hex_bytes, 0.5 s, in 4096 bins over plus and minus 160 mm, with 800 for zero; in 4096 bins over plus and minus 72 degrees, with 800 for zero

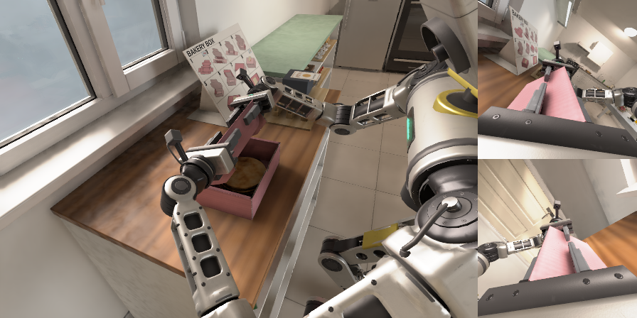R -19 347 587, -40 0 -92, -86 35 37, 42. L -46 347 522, 39 1 92, 86 -35 -37, 41. Base. Camera 525, -3 63 78, 100 5 0

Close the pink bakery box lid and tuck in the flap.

7647947FB80480472CA267548748038028068D0A38800800800
